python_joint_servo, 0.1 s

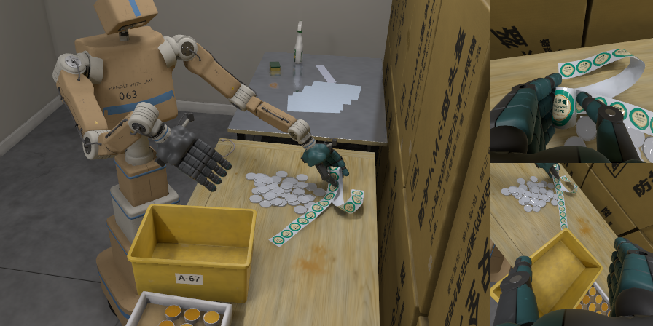R joints 59 13 75 51 -104 22, 674 -32 411, 19 58 -79, 95 8 29, 156, tips 0 -96 181, 43 93 184, 14 93 184, -14 93 184, -43 93 184. L joints 13 42 67 20 -50 124, 584 659 70, 51 38 -77, 60 -80 0, 28, tips 0 24 187, 43 -29 190, 14 -29 190, -14 -29 190, -43 -29 190. Torso joints 588. Camera 1900 -667 1301, -71 46 -53, 55 83 -1
right.servo_j([1.033, 0.223, 1.307, 0.887, -1.816, 0.389])
right.gripper.move(0.156)
right.move_thumb(0.000, -0.096, 0.181)
right.move_index(0.043, 0.093, 0.184)
right.move_middle(0.014, 0.093, 0.184)
right.move_ring(-0.014, 0.093, 0.184)
right.move_little(-0.043, 0.093, 0.184)
left.servo_j([0.233, 0.726, 1.169, 0.348, -0.871, 2.161])
left.gripper.move(0.028)
left.move_thumb(0.000, 0.024, 0.187)
left.move_index(0.043, -0.029, 0.190)
left.move_middle(0.014, -0.029, 0.190)
left.move_ring(-0.014, -0.029, 0.190)
left.move_little(-0.043, -0.029, 0.190)
torso.move(0.588)

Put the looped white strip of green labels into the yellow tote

left.gripper.move(0.008)
left.move_thumb(0.000, 0.015, 0.183)
left.move_index(0.043, -0.015, 0.187)
left.move_middle(0.014, -0.015, 0.187)
left.move_ring(-0.014, -0.015, 0.187)
left.move_little(-0.043, -0.015, 0.187)
